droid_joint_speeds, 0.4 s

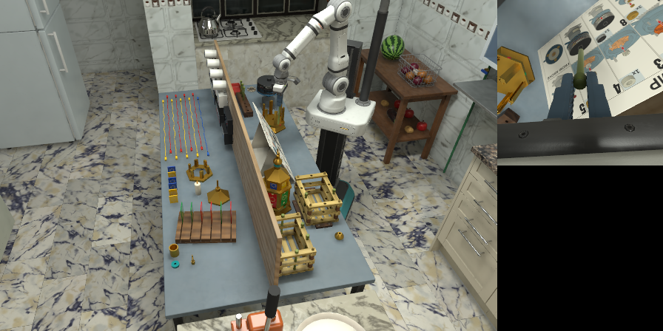R joints 37 2 129 0 50 47, 339 -213 332, -1 1 -100, 100 9 -1, 13. Torso joints 600. Base. Camera 1992 410 1369, -69 -34 -64, -44 90 0

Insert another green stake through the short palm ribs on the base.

[-0.75, 0.19, -0.24, -0.02, 0.02, 0.22, 0.92, 0.000, 0.000, 0.000, 0.000]
